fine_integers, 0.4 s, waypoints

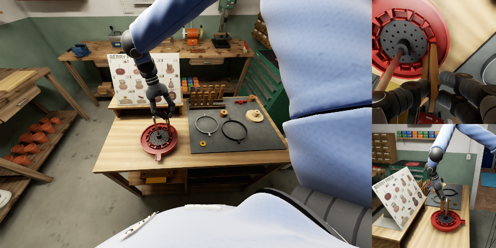R 619 6 1049, -31 -20 -93, 43 -90 5, 7, tips 0 -15 176, 15 15 178, -15 13 178. Base. Head -10 50. Camera 134 -16 1539, 63 -12 -77, -18 -98 0
61891,592,104874,28943,6376,-5378,691,0,-1516,17647,1517,1503,17764,-1517,1346,17839,0,0,0,-1817,8697

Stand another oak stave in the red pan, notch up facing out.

61787,747,104589,29048,6311,-5343,0,0,-357,17216,1517,717,17487,-1517,297,17459,1,-1,0,-1811,8697
